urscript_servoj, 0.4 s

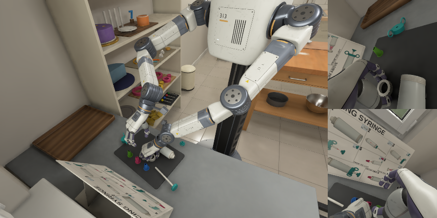R joints 65 23 -88 82 32 -64 74, 635 -63 218, 0 1 -100, 100 -2 0, 53, tips 15 13 125, 24 81 126, 6 80 125, -10 40 66, -22 39 60. L joints 49 -4 -91 33 55 -23 12, 589 -74 22, -1 2 -100, -76 65 3, 37, tips 15 -18 124, 23 -69 124, 6 -71 124, -10 -43 56, -22 -42 51. Torso joints 898. Camera 840 399 787, -47 -61 -64, -76 65 -6
servoj([1.1273, 0.4039, -1.5357, 1.4298, 0.5521, -1.1180, 1.2858]) # right
rq_move(115) # right
set_thumb([0.015, 0.013, 0.125]) # right
set_index([0.024, 0.081, 0.126]) # right
set_middle([0.006, 0.080, 0.125]) # right
set_ring([-0.010, 0.040, 0.066]) # right
set_little([-0.022, 0.039, 0.060]) # right
servoj([0.8573, -0.0755, -1.5965, 0.5788, 0.9551, -0.3990, 0.2060]) # left
rq_move(157) # left
set_thumb([0.015, -0.018, 0.124]) # left
set_index([0.023, -0.069, 0.124]) # left
set_middle([0.006, -0.071, 0.124]) # left
set_ring([-0.010, -0.043, 0.056]) # left
set_little([-0.022, -0.042, 0.051]) # left
set_torso([0.898])

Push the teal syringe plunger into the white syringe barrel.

servoj([1.1277, 0.4025, -1.5352, 1.4224, 0.5557, -1.1134, 1.2813]) # right
rq_move(116) # right
set_index([0.024, 0.080, 0.126]) # right
set_middle([0.006, 0.081, 0.125]) # right
servoj([0.8523, -0.0886, -1.5963, 0.5483, 0.9813, -0.3940, 0.1735]) # left
rq_move(83) # left
set_thumb([0.015, -0.010, 0.124]) # left
set_index([0.024, -0.093, 0.124]) # left
set_middle([0.006, -0.088, 0.125]) # left
set_ring([-0.010, -0.040, 0.063]) # left
set_little([-0.022, -0.040, 0.056]) # left
